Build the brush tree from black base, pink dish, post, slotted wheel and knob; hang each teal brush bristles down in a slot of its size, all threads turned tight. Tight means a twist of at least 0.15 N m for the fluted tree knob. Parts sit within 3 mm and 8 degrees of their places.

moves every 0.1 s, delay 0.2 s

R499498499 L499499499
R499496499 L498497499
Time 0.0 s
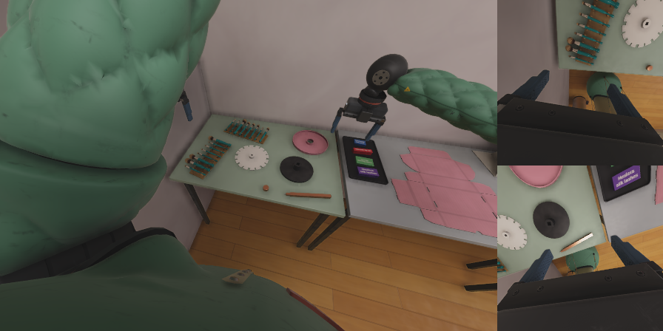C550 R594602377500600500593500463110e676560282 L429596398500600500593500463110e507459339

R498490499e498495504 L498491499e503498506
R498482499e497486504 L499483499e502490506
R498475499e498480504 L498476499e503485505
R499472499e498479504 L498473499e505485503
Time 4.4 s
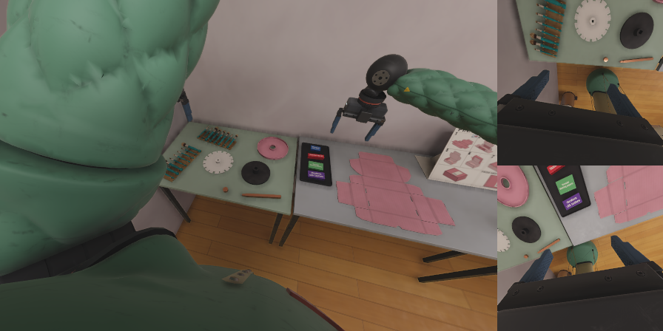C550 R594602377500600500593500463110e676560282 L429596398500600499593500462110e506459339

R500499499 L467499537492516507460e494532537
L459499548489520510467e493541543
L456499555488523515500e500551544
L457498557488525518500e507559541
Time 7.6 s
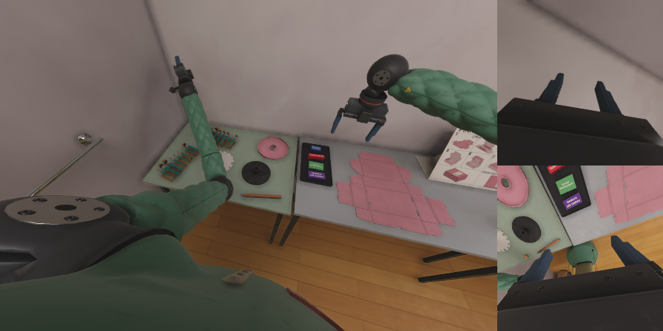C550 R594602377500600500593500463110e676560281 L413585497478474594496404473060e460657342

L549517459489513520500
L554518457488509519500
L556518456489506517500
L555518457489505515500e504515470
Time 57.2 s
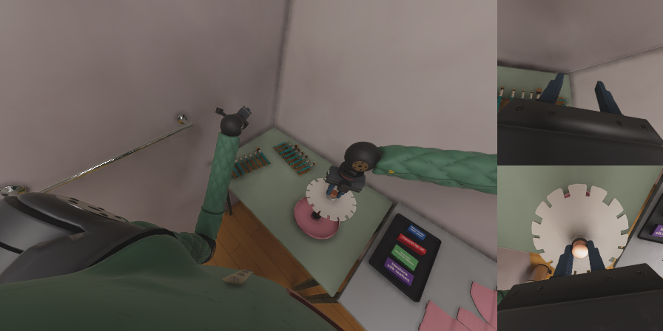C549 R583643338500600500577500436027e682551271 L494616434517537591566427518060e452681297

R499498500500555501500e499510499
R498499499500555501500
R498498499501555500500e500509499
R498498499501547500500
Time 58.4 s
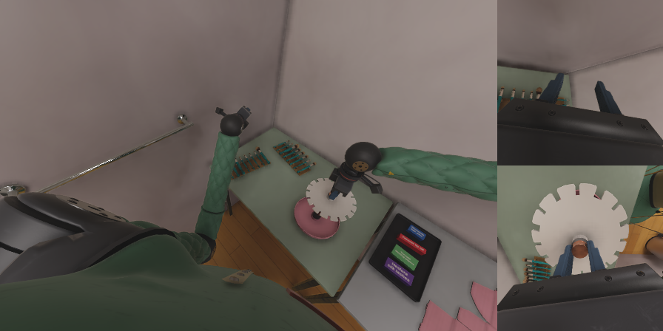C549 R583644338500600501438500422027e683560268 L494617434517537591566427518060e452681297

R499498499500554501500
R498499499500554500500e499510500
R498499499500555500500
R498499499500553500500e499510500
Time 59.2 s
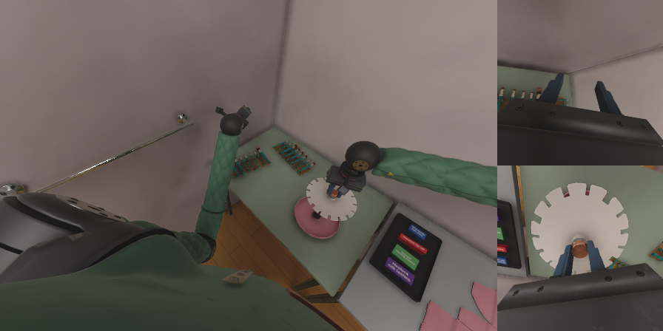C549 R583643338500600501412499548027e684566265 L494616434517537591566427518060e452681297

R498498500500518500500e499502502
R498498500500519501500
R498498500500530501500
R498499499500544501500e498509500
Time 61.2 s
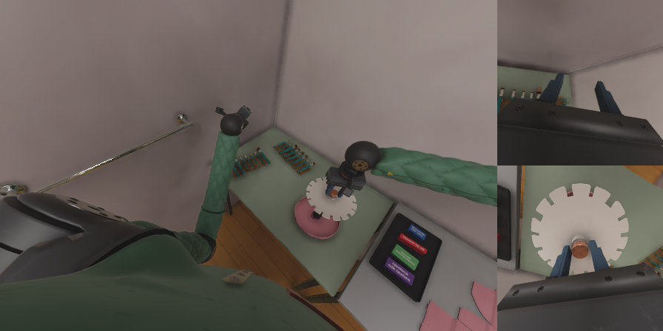C549 R583643338500600500400500502035e683564267 L494616434517537591566427518060e452681297

R499499499500443499500
R498498500500444499500
R498499500500443500500e498490506
R499498500500443500500
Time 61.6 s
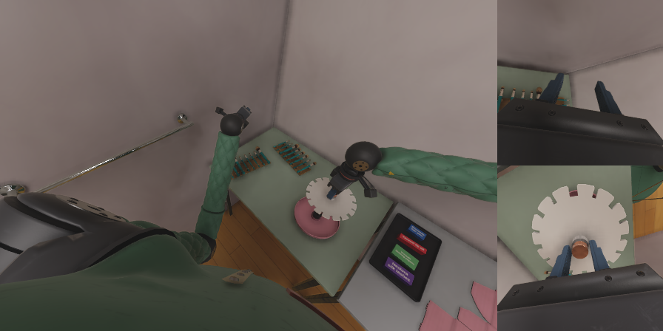C549 R583644338500600501440500420035e683560268 L494616434517537591566427518060e452681297

R499498499500442499500
R498498499500444499500e499493505
R498499499500443500500
R498499500500443500500e499490505
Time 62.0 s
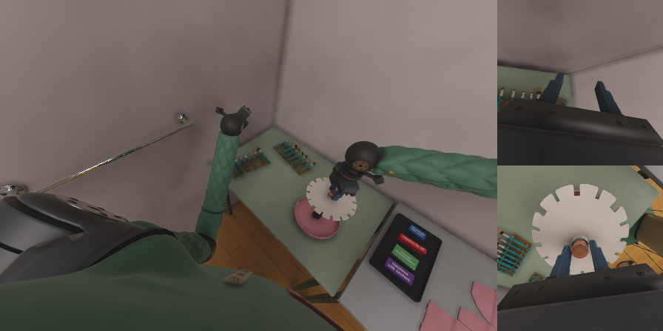C549 R583643338500600501510501401035e683555269 L494616434517537591566427518060e452681297

R499498499500444500500 Le501497502
R499498499500442499500
R499498499500443499500
R499500499500443500500
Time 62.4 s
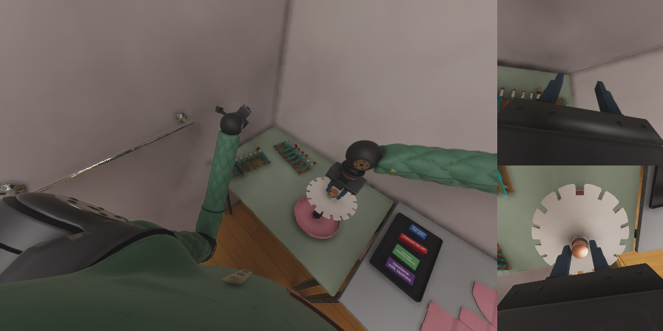C549 R583643338500600501587500451035e682551271 L494616434517537591566427518060e452681297

R499498500500445500500e498494504
R499498500500451499500
R498498500500464499490e497495506
R498499499500493500500 Le502497501
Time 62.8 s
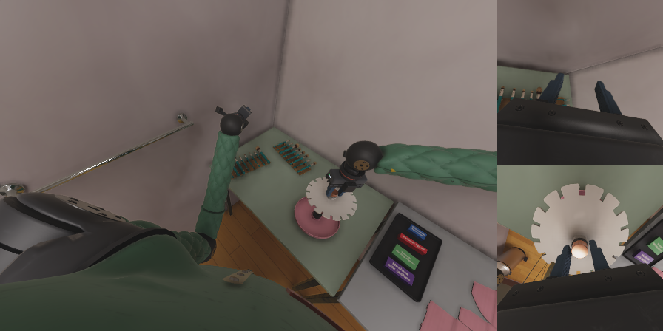C549 R583643339500600500599500517035e682547272 L494616434517537591566427518060e452681298

R498499499500522500500
R499498499500542500500
R499499499500551500500
R499498499500554500500e501510498
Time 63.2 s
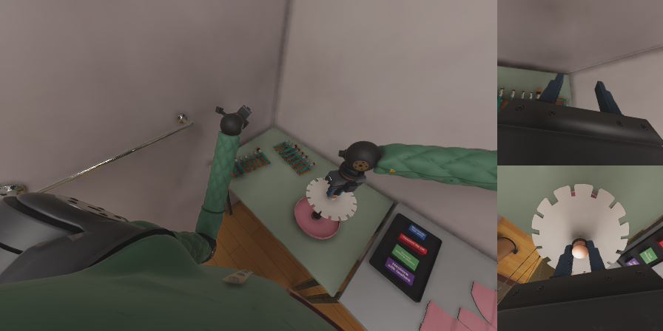C549 R583643338500600500599500487027e682549272 L494616434517537591566427518060e452681297

R499498499500554500500
R498498499500554500500e501508499
R498498499500555500500
R498498500500555500500
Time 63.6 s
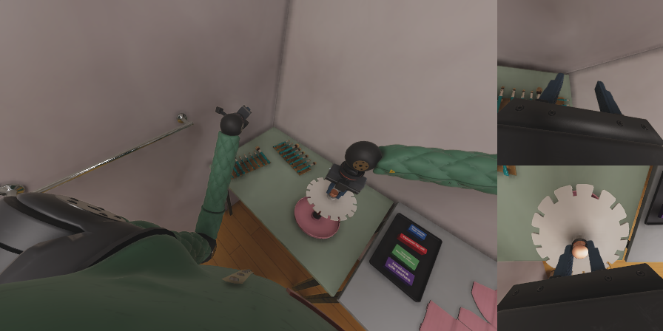C549 R583643338500600500568500426027e682552270 L494616434517537591566427518060e452681297

R499498500500555501500e500511498
R499498499500555501500
R498498499500555500500e500510499
R498498499500555500500
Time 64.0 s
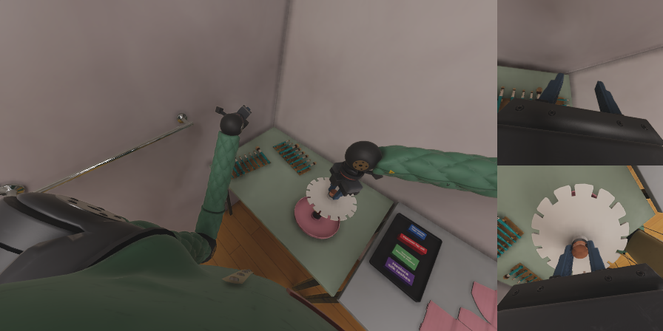C549 R583644338499600500483500402027e683557269 L494617434517537591566427518060e452681297

R498498500500554500500e500508500
R499499499500554500500
R499498499500554500500
R499498499500556500500e500511498
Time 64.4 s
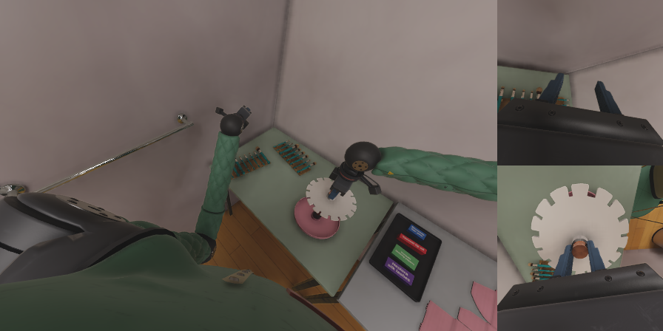C549 R583643338500600500417500444027e683560268 L494616434517537591566427518060e452681297

R498498499500545500500
R498498499500531500500
R498498499500521500500
R499498500500519500500e499501502
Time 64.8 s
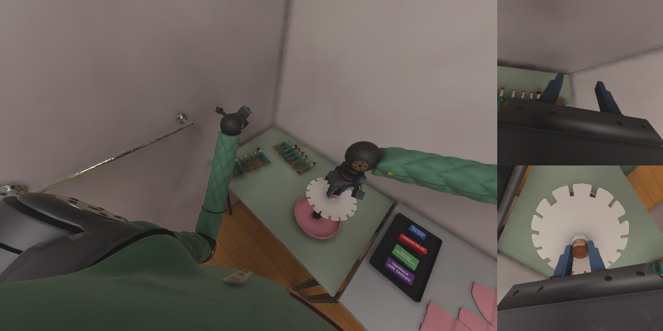C549 R583643338500600500400500496027e683564267 L494616434517537591566427518060e452681297

R499498500500518500500
R499498499500518500500
R498498499500521500500
R498498499500535500500
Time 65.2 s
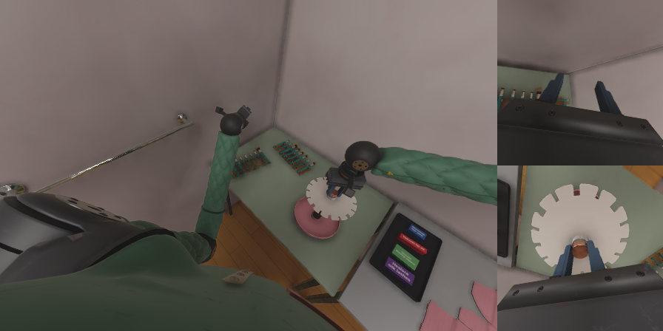C549 R583643338500600500403500524027e683565266 L494616434517537591566427518060e452681297

R499498499500547501500e499509498
R499498499500554501500
R498498500500555500500e500509499
R498498500500549500500
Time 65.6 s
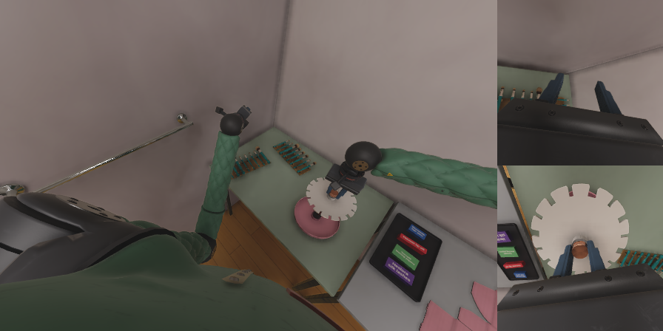C549 R583644338499600501435499576027e683569265 L494616434517537591566427518060e452681297

R498498500500542500500
R499498499500527500500
R499498499500511500500
hold
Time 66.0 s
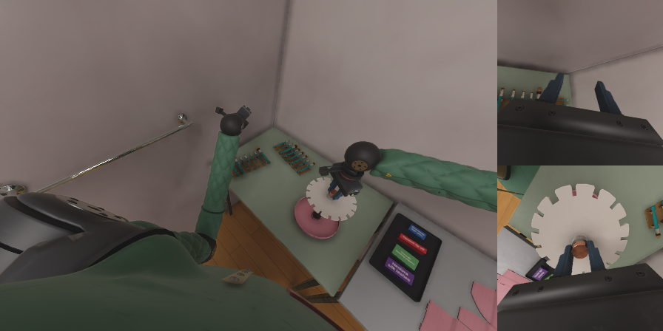C549 R583644338500600500491500600027e683572264 L494616434517537591566427518060e452681297

hold
hold
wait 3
R499497499500485500508e500496502
R499497499500469500500
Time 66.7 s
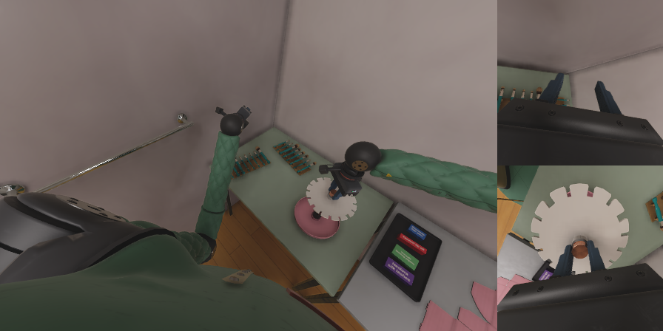C549 R583644338500600500491500600027e683572264 L494616434517537591566427518060e452681297

R498498499500456500500e500492504
R498498499500448500500
R499498500501444499500e500488505
R499499500501445499500
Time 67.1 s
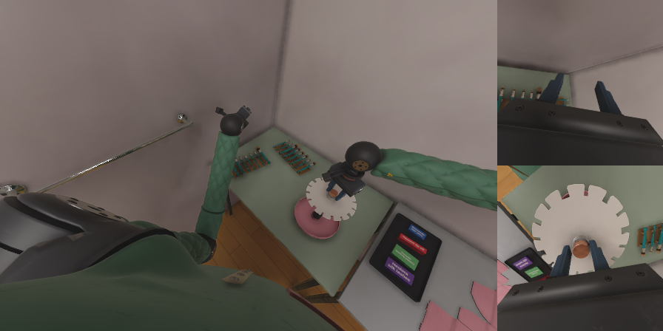C549 R583643338499600500429499571035e683569265 L494616434517537591566427518060e452681297

R499498500500444500500
R499499499500445500500e499492504
R499499499500446499500
R498498499500446499500
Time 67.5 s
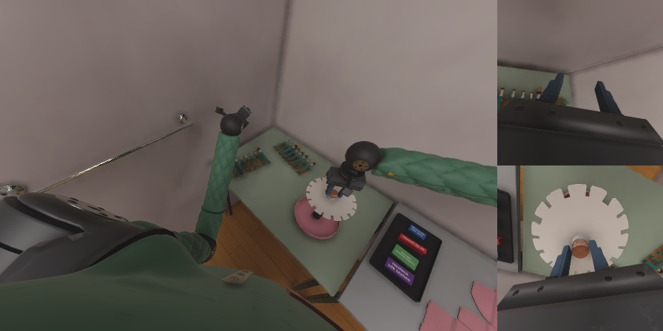C549 R583643338499600501400499506035e684564266 L494616434517537591566427518060e452681297

R498498499500445500500e499490505
R499498499500444500500
R499499499500445500500
R498498500500445500500e498491506
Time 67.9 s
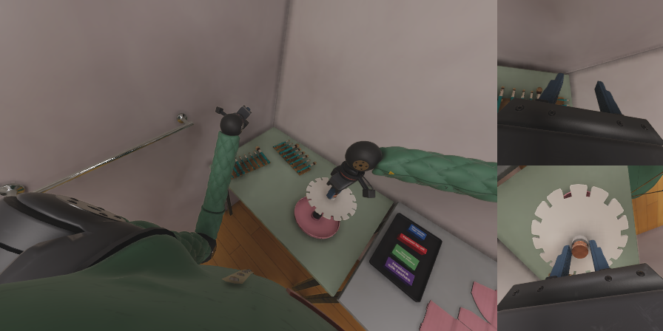C549 R583643338500600500434500425035e683560268 L494616434517537591566427518060e452681297

R499499500501445500500
R499498500501445499500
R499499499500446499500e499491505
R498498499500445499500
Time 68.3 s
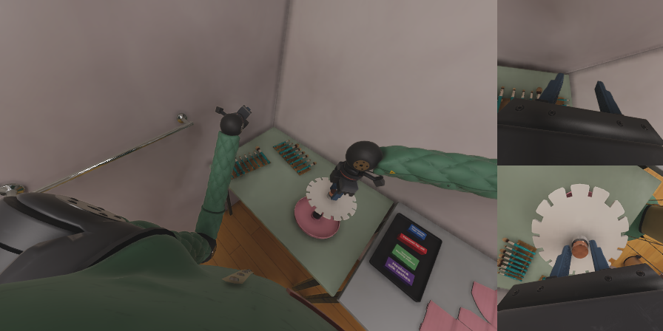C549 R583643338500600501508501400035e683556268 L494616434517537591566427518060e452681297

R498498499500445500500
R498499499500444500500e498491505
R499499499500445499500
R499498499500446499500
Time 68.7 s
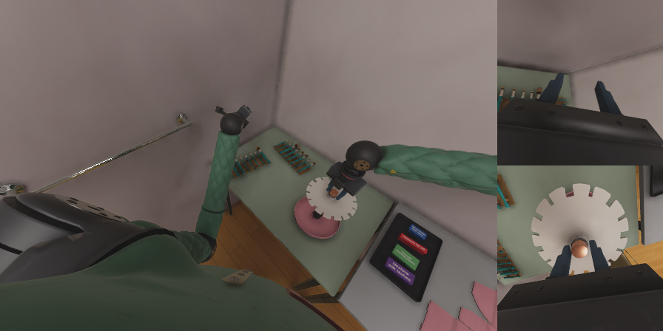C549 R583644338499600501578501438035e683552270 L494616434517537591566427518060e452682297

R498499499500446500500e498494505 Le502501503
R499498500500447500500
R499498500500454499500
R499498500500468499490
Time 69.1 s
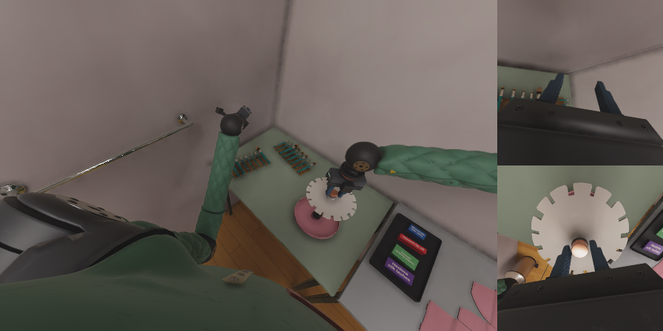C549 R583643338499600500599501511035e682548271 L494616434517537591566427518060e452681297

R498499499500496500500e499498503
R498499499500524500500
R499499499500542500500
R499499499500551500500e501512499
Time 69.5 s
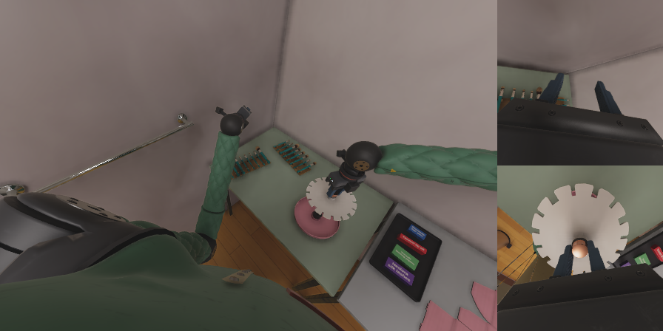C549 R583643338500600500600500505027e682548272 L494616434517537591566427518060e452681297

R499499499500554500500
R499499499500554500500e501509499
R499499499500544501500
R498499500500531500500
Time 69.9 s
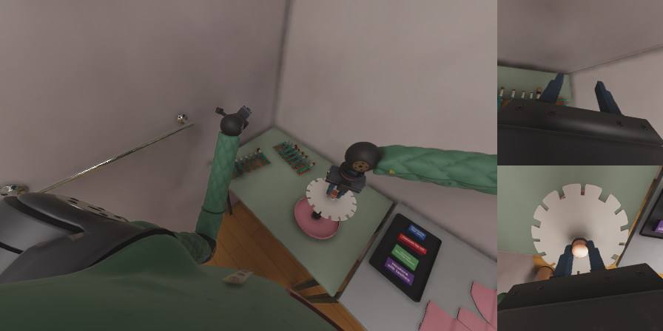C549 R583643338500600501575501433027e683551270 L494616434517537591566427518060e452681297

R498499500500521500500
R498499499500519500500
R499499499500518500500e499504501
R499499499500518500500 Le501498503
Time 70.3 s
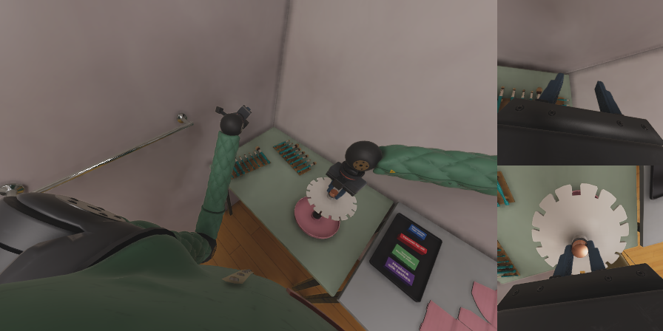C549 R583643338500600500552501414027e683554269 L494616434517537591566427518060e453681297

R499499499500522500500e500502501
R499499499500536500500
R498499500500549500500
R498499499500553500500e500511499
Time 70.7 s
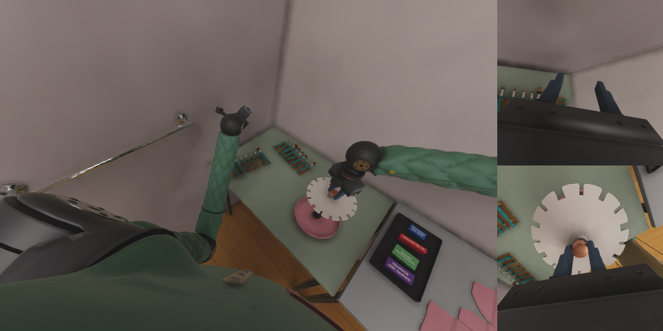C549 R583643338500600501516501401027e683555269 L494616434517537591566427518060e452681298

R499499499500554500500
R499499499500543500500e500506500
R498499499500529500500
R498499500500520500500
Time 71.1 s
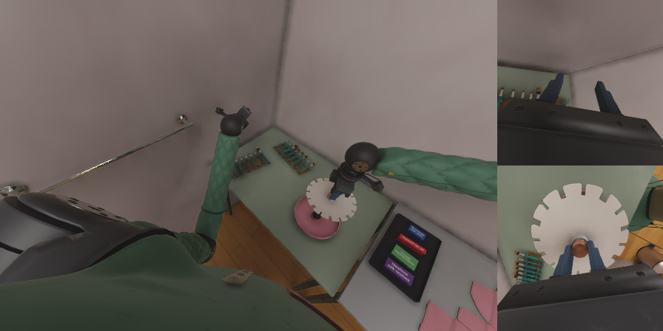C549 R583643338500600501442500419027e683559268 L494616434517537591566427518060e452681297

R499499500500518500500
R499499499500518500500
R499499499500518500500
R499499499500524500500
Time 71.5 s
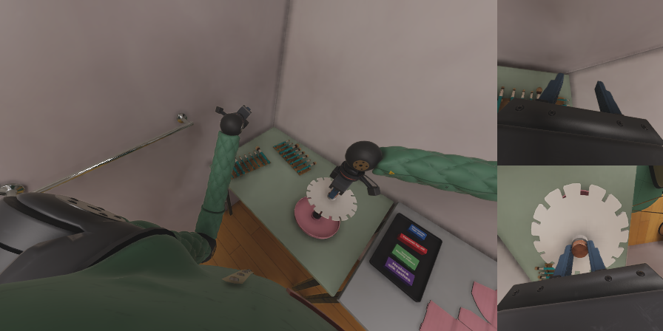C549 R583643338500600500424500435027e683560267 L494616434517537591566427518060e452681297

R499499499500538500500e499507500
R498499499500549500500
R498499499500555500500e499510500
R499499499500556500500
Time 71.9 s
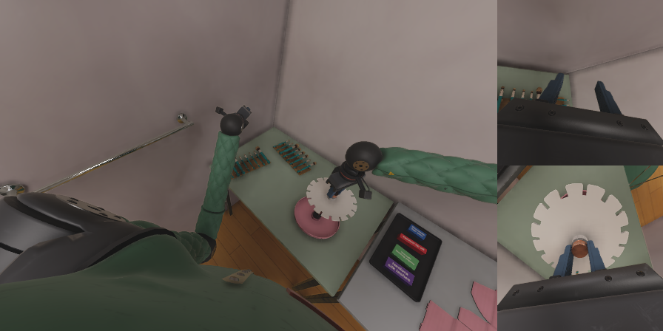C549 R583644338500600501400500491027e683564267 L494617434517537591566427518060e452681297

R499499500500555500500e499510500
R499499500500554500500
R498499499500544500500
R498499499500531500500e500505500
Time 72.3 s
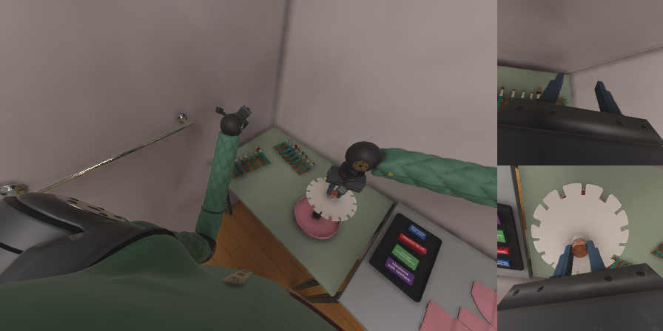C549 R583643338500600501418500558027e683567265 L494616434517537591566427518060e452681297

R499499499500521500500
R499499500500518500500
R498499500500518500500
R498499499500519500500
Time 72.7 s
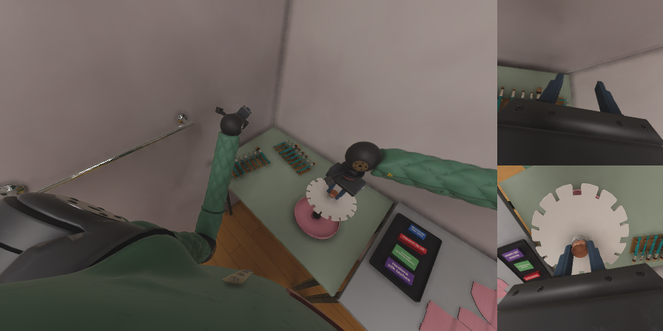C549 R583643338500600501449499586027e684569265 L494616434517537591566427518060e452681297

R499499499500521500500
R499499499500527501500e499503500
R498499499500528501500
R498499499500518500500
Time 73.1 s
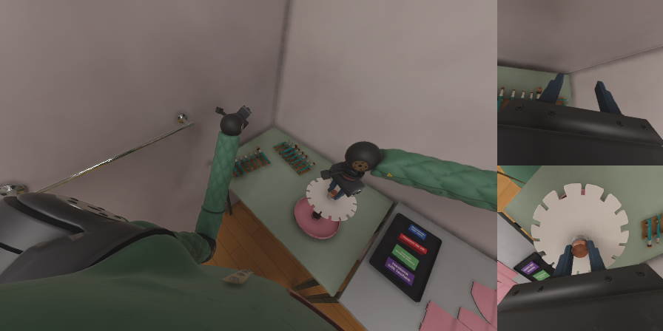C549 R583643338500600501476499597027e683571264 L494616434517537591566427518060e452681297

hold
hold
hold
hold
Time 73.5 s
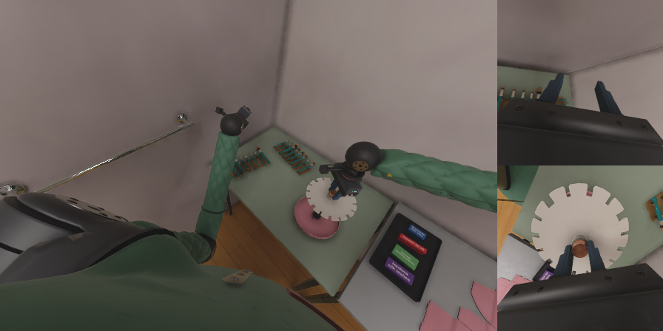C549 R583644338500600501492499600027e683571264 L494616434517537591566427518060e452681297

hold
R499500500
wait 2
R498500499500485500508
R498500499500469500500
R499500500500456499500e499492506
R499500500500449499500
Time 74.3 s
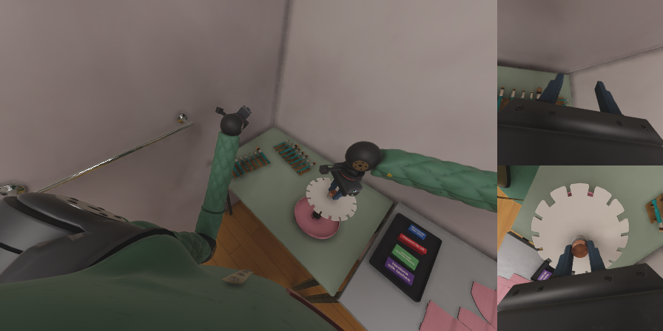C549 R583644338499600500477499597027e683571264 L494616434517537591566427518060e452681297

R499498500501445500500
R498498499500445500500e500491504
R499498499500445500500
R499498499500445499500e499489506
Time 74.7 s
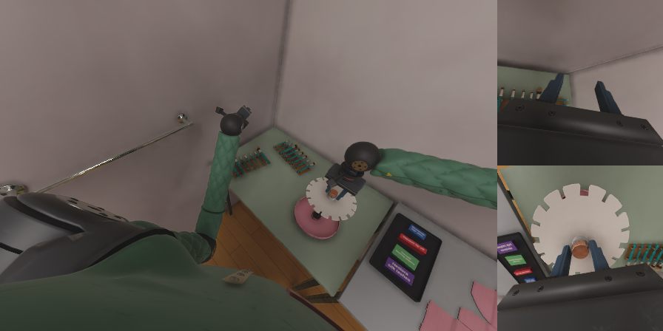C549 R583644338499600500418499557035e684567266 L494616434517537591566427518060e452681297

R499499499501446499500
R498498500500445500500
R498498499500446500500e498492505
R499498500500445500500
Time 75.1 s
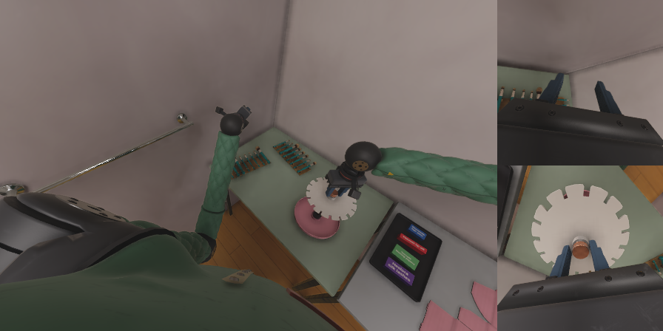C549 R583644338500600501402500479035e683563267 L494616434517537591566427518060e452681297

R499499499500445500500e499489505
R499499499500445500500
R499498500501445499500
R498498500501444499500e498493505
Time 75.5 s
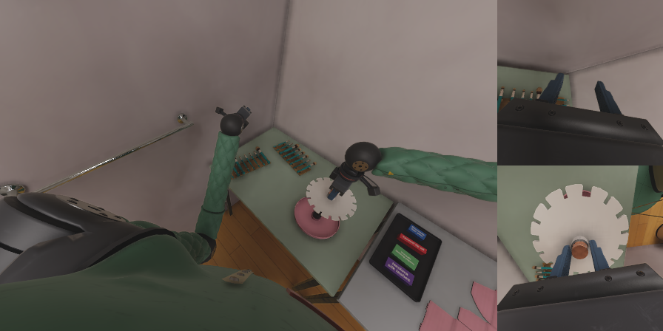C549 R583643338499600500447500415035e683558268 L494616434517537591566427518060e452681298

R498499499500444500500
R498499499500445500500e498491505
R499499499500445499500 Le502501504
R499498500500445499500e497489508
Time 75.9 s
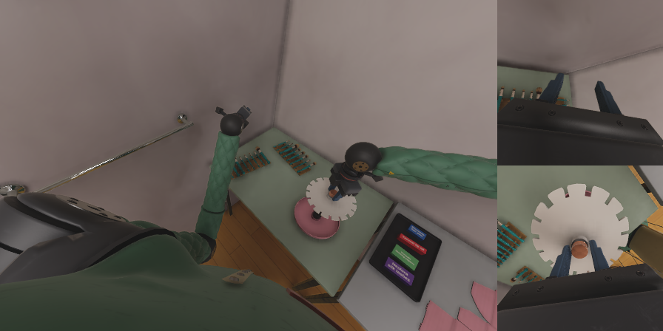C549 R583645338499600501535501406035e683555269 L494617434517537591566427518060e452681297

R499499500500445499500
R499498500500445500500
R498498498500445500500e497493505
R499498498500446499500
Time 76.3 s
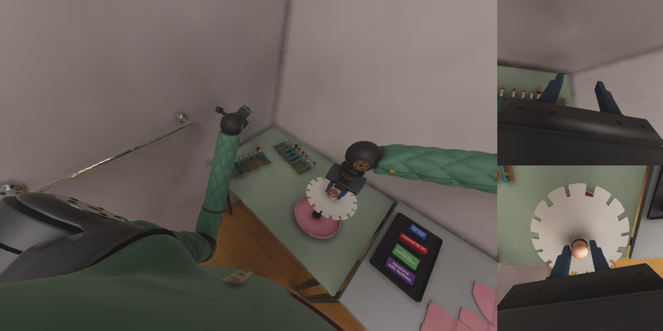C549 R583643338499600501592501461035e682550271 L494615434517537591566427518060e453681298

R499498499500453499500
R498499500500465500490e498494505
R498499500500493500500 Le502499503
R499499500500521500500
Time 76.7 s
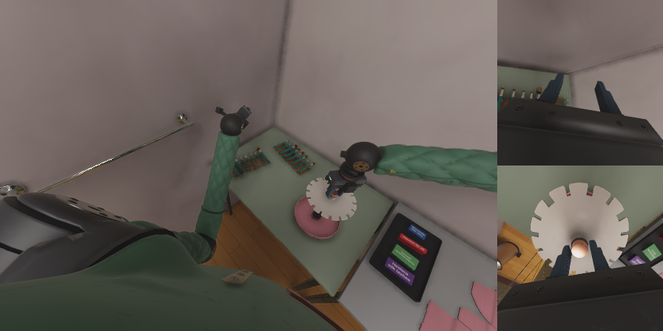C549 R583644338499600500596500527035e682548272 L494617434517537591566427518060e452681297

R499500499500541500500e500509500
R499500499500551500500
R499500499500556500500
R499500499500557500500e501511499
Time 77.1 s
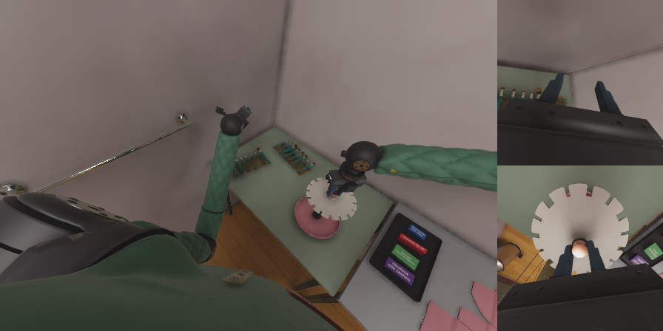C549 R583643338500600501599500489027e682549271 L494616434517537591566427518060e452681297

R499500499500555501500
R498500499500556501500
R498500499499556500500e500512500
R498500499499556500500
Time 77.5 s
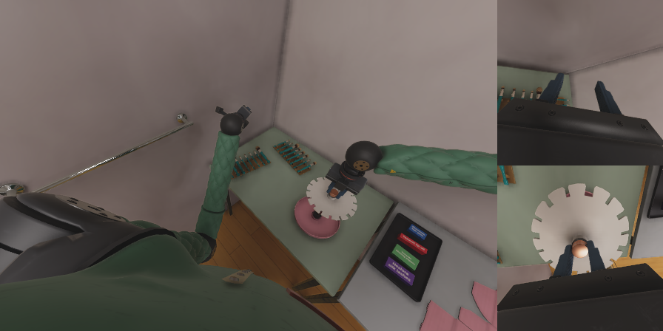C549 R583643338500600501552501415027e683553269 L494616434517537591566427518060e453681298

R498500499500555500500e501509499
R499500499500556500500
R499500499500553500500
R499500499500540500500e500509499
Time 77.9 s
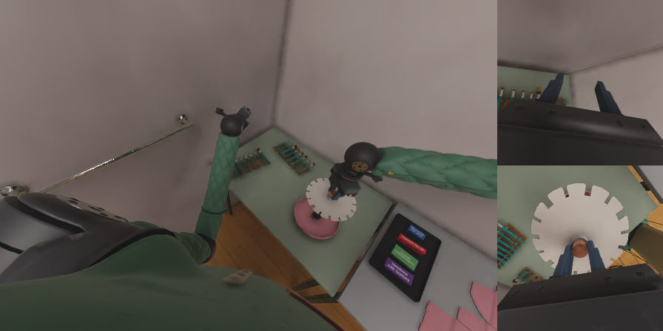C549 R583643339500600500473500404027e683557269 L494616434517537591566427518060e453681298

R499500499500527500500
R499500499500521500500
R498500499500519500500
R498500499500518500500e499503502
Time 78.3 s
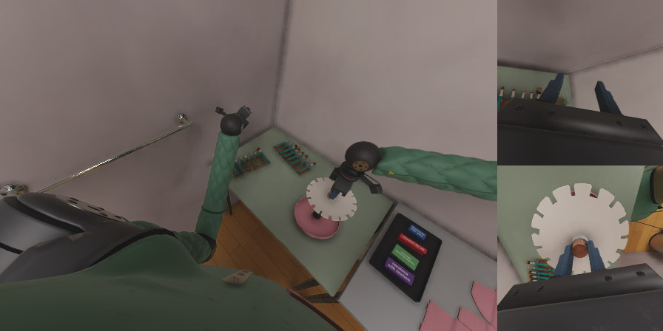C549 R583644338500600500435500424027e683560268 L494616434517537591566427518060e452681297

R499500499500518500500
R499500499500527500500
R499500499500541500500e500509499
R499500499500551501500
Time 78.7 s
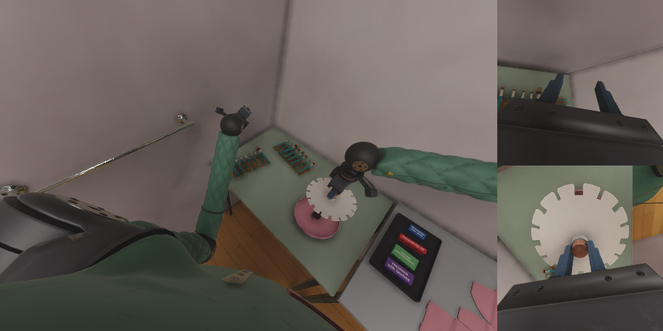C549 R583644338500600501413500451027e683562267 L494617434517537591566427518060e452681297

R499500499500555501500e499512498
R499500499500556500500
R498500499500556500500e499510500
R498500499500555500500
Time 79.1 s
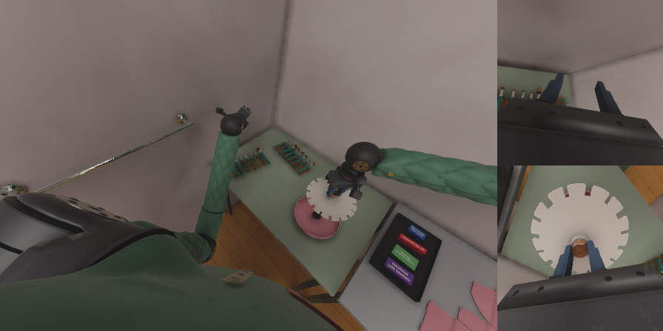C549 R583644338500600501403499525027e683566266 L494616434517537591566427518060e452681297

R499500499500555500500e499511499
R499500500500555501500
R499500500500543501500
R498500499500526500500
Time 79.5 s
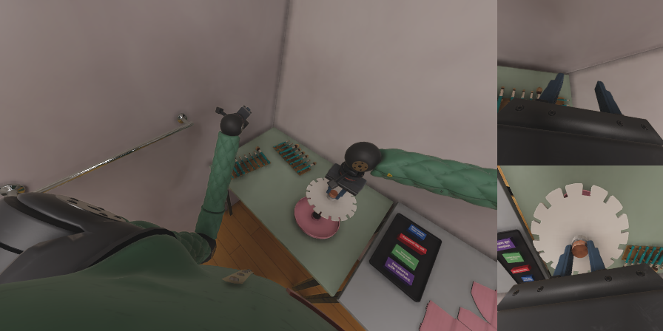C549 R583644338500600501451499587027e684570265 L494616434517537591566427518060e452681297

R498500499500515500500e499502502
R498500499500512500500
R499500499500512500500
R499500499500512500500
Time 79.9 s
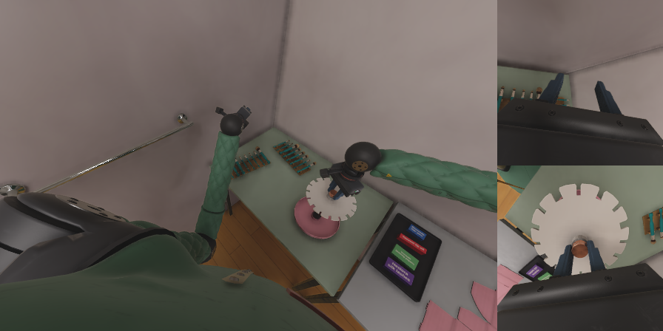C549 R583644339500600501478499597027e683571265 L494616434517537591566427518060e452681297

R499500499500508500500
hold
R498500499500501500500
hold
